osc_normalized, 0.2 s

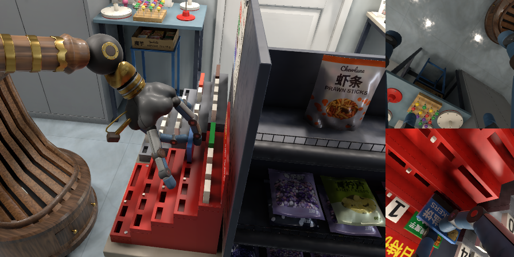R 869 -186 168, 59 14 -79, -19 98 3, 195, tips 0 -142 158, -10 0 160, 0 140 160, -31 0 184. L 426 613 403, 0 0 -100, 0 -100 0, 195, tips 0 110 179, 110 0 179, 0 -110 179, -110 0 179. Camera 1040 -727 665, -21 75 -62, 96 29 4

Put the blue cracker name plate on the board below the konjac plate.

[0.002, 0.003, -0.010, 0.014, 0.006, 0.000, -1.00, 0.000, 0.000, 0.000, 0.000, 0.000, 0.000, 0.000, 0.000, 0.000, 0.000, 0.000, 0.000, 0.000, 0.000, 0.000, 0.000, 0.000, 0.000, -1.00, 0.000, 0.000, 0.000, 0.000, 0.000, 0.000, 0.000, 0.000, 0.000, 0.000, 0.000, 0.000]
